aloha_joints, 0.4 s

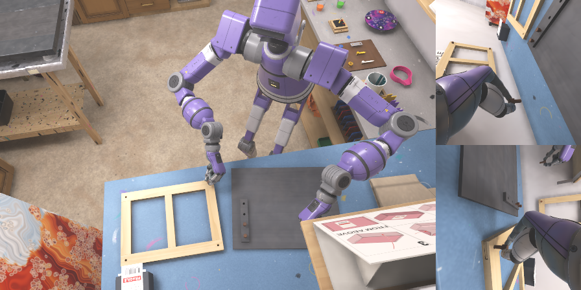R joints 66 38 -67 113 17 -52 -10, 529 -46 53, 64 -20 -74, 30 95 1, 2, tips 15 34 124, 16 57 125, 7 45 64, -11 43 56. L joints 71 78 -54 110 44 -44 -9, 556 402 167, 43 51 -75, -77 64 0, 1, tips 16 -36 124, 16 -59 125, 7 -45 63, -10 -43 56. Torso joints 445. Base. Camera 914 285 1230, -41 -29 -87, -52 86 -4
[1.246, 1.367, -0.942, 1.917, 0.774, -0.763, -0.152, 0.01, 0.016, -0.036, 0.124, 0.016, -0.059, 0.125, 0.007, -0.045, 0.063, -0.010, -0.043, 0.056, 1.154, 0.663, -1.166, 1.972, 0.300, -0.908, -0.177, 0.02, 0.015, 0.034, 0.124, 0.016, 0.057, 0.125, 0.007, 0.045, 0.064, -0.011, 0.043, 0.056, 0.445, 0.000, 0.000, 0.000]

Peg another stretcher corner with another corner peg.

[1.246, 1.367, -0.942, 1.917, 0.774, -0.763, -0.152, 0.00, 0.018, -0.052, 0.118, 0.019, -0.043, 0.119, 0.007, -0.045, 0.063, -0.010, -0.043, 0.056, 1.140, 0.658, -1.169, 1.955, 0.283, -0.890, -0.175, 0.00, 0.017, 0.050, 0.118, 0.019, 0.042, 0.119, 0.007, 0.045, 0.063, -0.010, 0.043, 0.056, 0.445, 0.000, 0.000, 0.000]
